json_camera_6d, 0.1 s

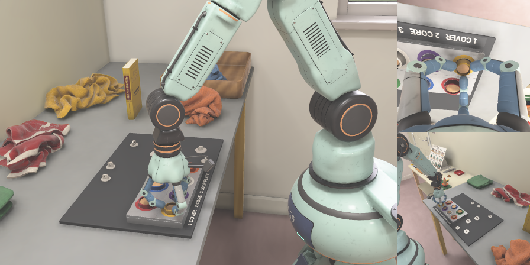R -64 177 997, 3 90 43, -55 38 -75, 29, tips 0 -24 132, 19 10 132, -19 11 132. Base. Camera 633, -3 -90 -44
{"arm": {"position": [-0.064, 0.177, 0.997], "rotation": [0.837, 0.216, -0.503, -0.547, 0.377, -0.747], "gripper": 0.029, "thumb": [0.000, -0.024, 0.132], "index": [0.019, 0.010, 0.132], "middle": [-0.019, 0.011, 0.132]}, "base": [0.000, 0.000, 0.000]}

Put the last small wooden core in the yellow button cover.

{"arm": {"position": [-0.065, 0.174, 0.996], "rotation": [0.836, 0.216, -0.503, -0.547, 0.377, -0.747], "gripper": 0.030, "thumb": [0.000, -0.024, 0.132], "index": [0.019, 0.010, 0.132], "middle": [-0.021, 0.012, 0.132]}, "base": [0.000, 0.000, 0.000]}
